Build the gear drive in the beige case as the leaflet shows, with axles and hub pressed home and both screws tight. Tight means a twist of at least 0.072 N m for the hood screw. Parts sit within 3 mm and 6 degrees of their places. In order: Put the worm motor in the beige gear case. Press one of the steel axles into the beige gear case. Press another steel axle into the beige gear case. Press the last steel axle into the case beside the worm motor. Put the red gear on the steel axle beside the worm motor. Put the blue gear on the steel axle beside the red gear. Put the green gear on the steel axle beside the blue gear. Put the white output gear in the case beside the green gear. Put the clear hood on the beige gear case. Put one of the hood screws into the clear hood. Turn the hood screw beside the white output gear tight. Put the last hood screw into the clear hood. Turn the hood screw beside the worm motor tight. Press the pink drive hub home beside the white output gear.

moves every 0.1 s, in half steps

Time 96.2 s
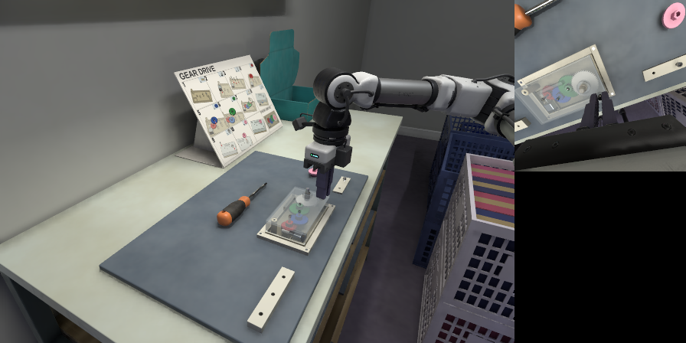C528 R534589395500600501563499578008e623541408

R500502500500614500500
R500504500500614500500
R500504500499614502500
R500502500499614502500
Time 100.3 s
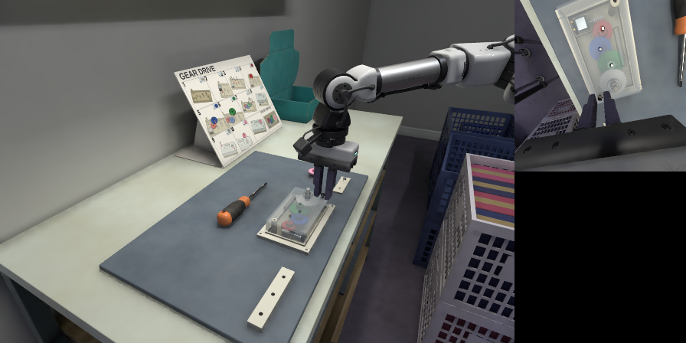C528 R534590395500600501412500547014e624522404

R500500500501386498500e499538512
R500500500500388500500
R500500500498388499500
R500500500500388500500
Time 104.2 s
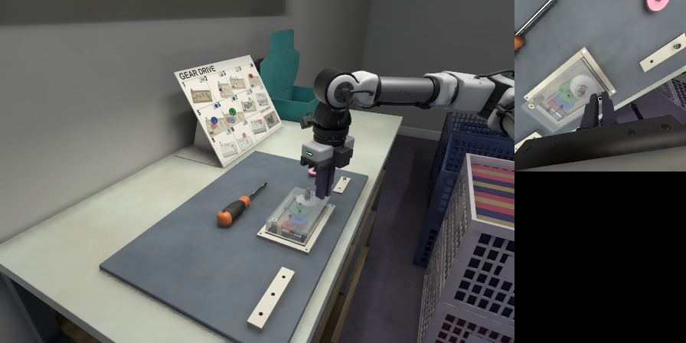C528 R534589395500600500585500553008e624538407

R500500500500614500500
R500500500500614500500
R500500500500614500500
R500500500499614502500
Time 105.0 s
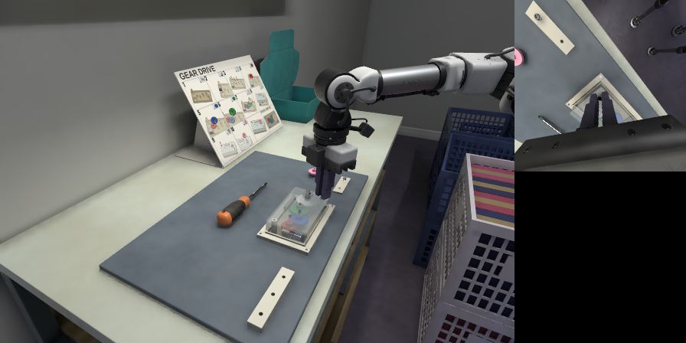C528 R534589395499600501553501415008e625526405

R500500500500614500500
R500502500500612500500
R500500500499612502500e499494497
R500500500499614502500e502506501
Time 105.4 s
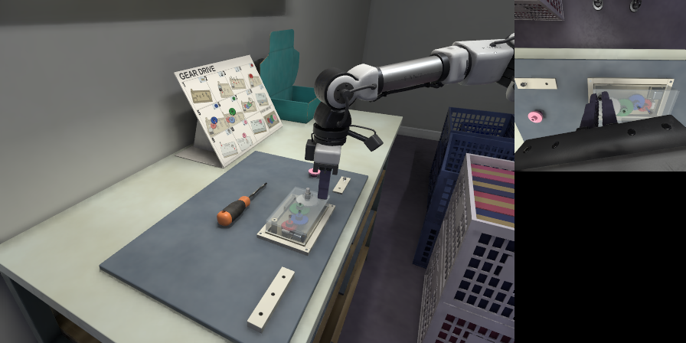C528 R534589395499600501463501407008e625521403

R500502500498614499500
R500500500498614499500e496504502
R500500500500614500500e501506503
R500500500500614500500e499502502
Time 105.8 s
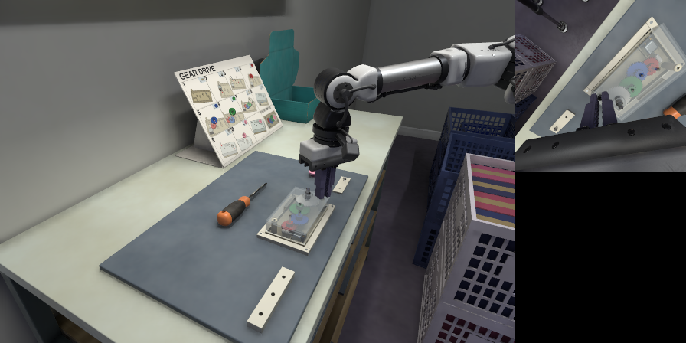C528 R534589395500600501406500466008e624521403

R500500500500614500500e499504502
R500500500500614500500
R500500500500614500500e499490497
R500500500500614500500e501506503
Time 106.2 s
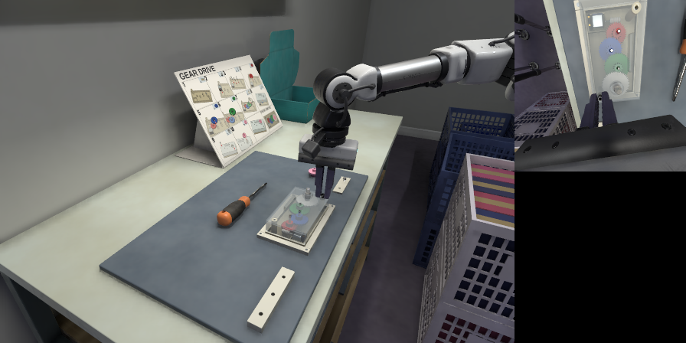C528 R534589395500600501407500537008e624520403

R498502499499610502500
R498502499500576500500
R500500500500532500500
hold
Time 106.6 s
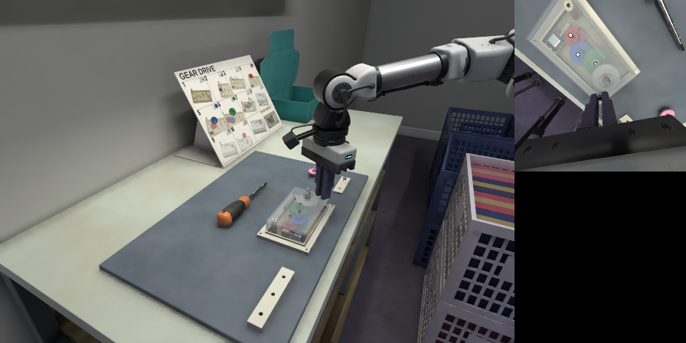C528 R534589395500600501449499586008e624518403

hold
R500500500500500500510
R500500500500500500506
hold
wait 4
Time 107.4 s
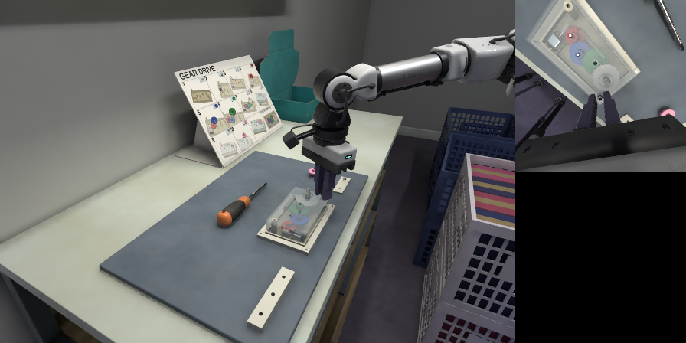C528 R534589395500600501449499586014e624518403

hold
R500500500500482500500
R500500500500440500500
R500500500500404500500e502536511
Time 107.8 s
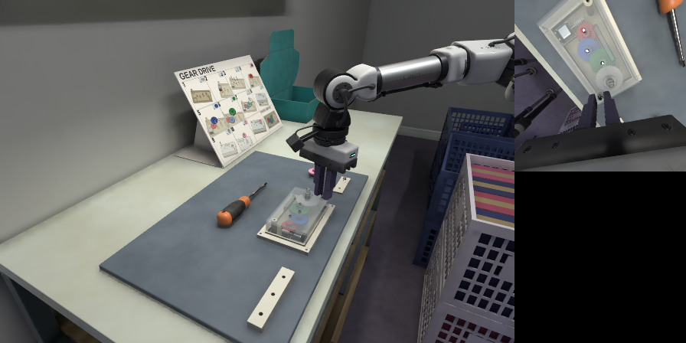C528 R534589395500600501427499568014e624520403

R500500500500388500500
R500500500498386499500
R500500500500386500500
R500502500500386500500
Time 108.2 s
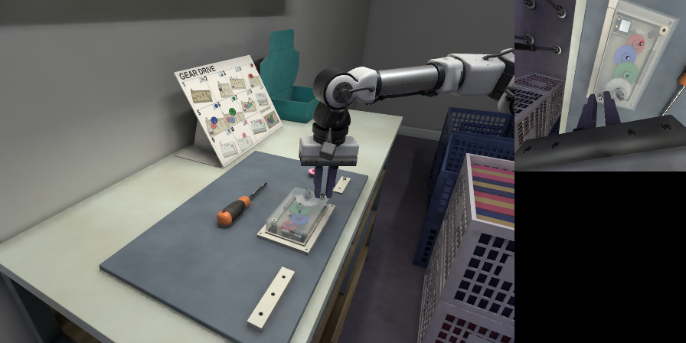C528 R534589395500600500400500491014e624528405

R500500500501388498500
R500500500501388498500e494532508
R500500500500386500500
R500500500500386500500
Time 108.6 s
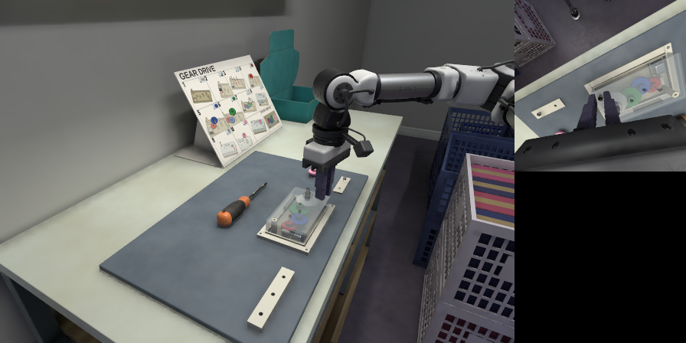C528 R534589395500600501439501420014e624534407

R500500500500386500500
R500500500498386499500
R500500500498386499500
R499500502500386500500
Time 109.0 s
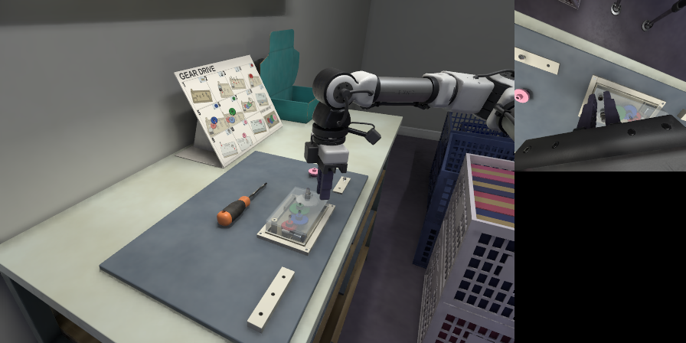C528 R534589395500600500519500402014e624539408

R500500500500386500500
R500500500501388498500
R500500500500388500500e493526503
R500500500500386500500e500506500
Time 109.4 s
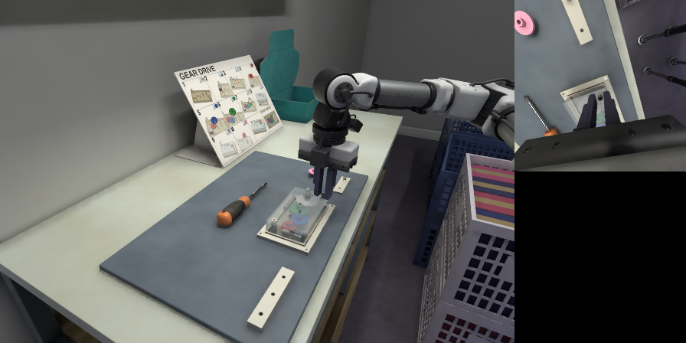C528 R534589395500600501585500448014e623544408

R500500500500386500500e504486498
R500500500500386500500
R500500500500386500500
R500500500501386498500
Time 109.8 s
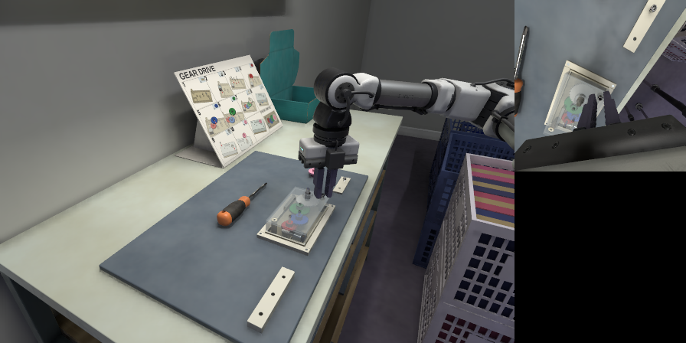C528 R534589395500600501596500529014e623544408

R500500500501386498500e500496500
R500500500498386499500e504482498
R500500500498388499500
R500500500500404500500
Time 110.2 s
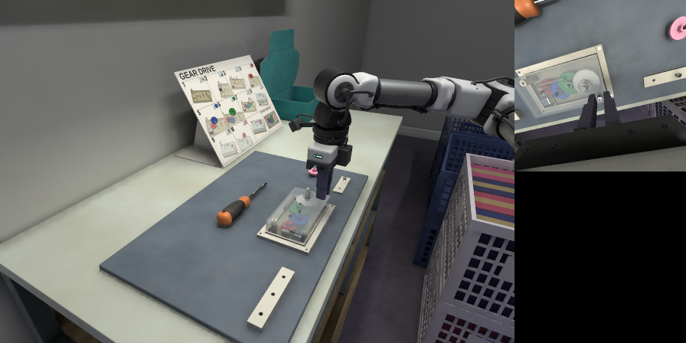C528 R534589395500600500544500590014e623543408

R500500500500446500500
hold
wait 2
R500500500500500500486
hold
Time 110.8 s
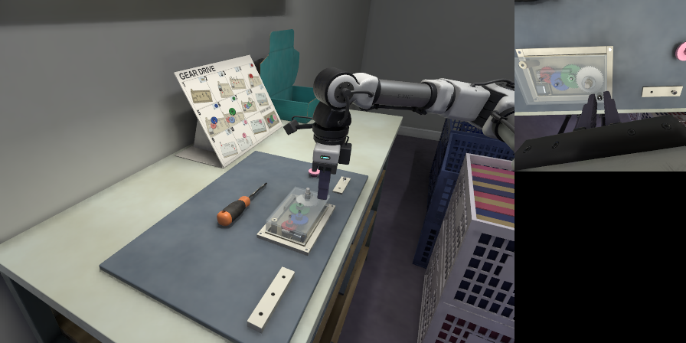C528 R534589395500600500530500595014e623544408

hold
hold
hold
hold
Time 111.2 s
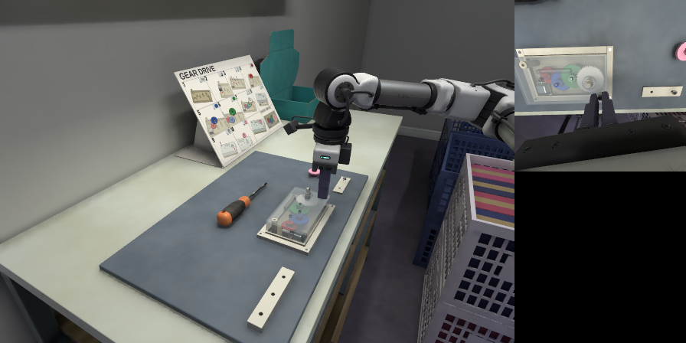C528 R534589395500600500530500595008e623544408

R500500500500518500500
R500500500500560500500
R500500500500596500500
R500500500500612500500
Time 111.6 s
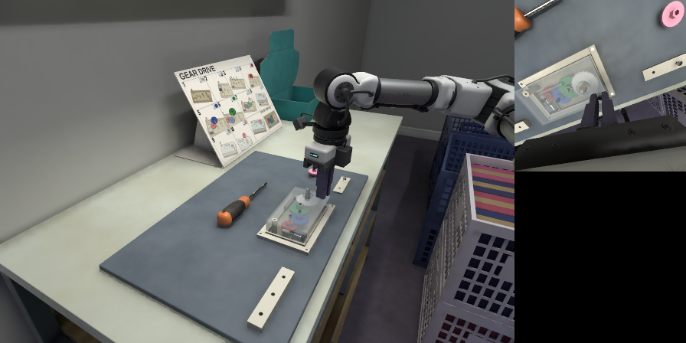C528 R534589395500600500564500576008e624542408

R500500500500614500500
R500502500500614500500
R500502500500614500500
R500500500500614500500
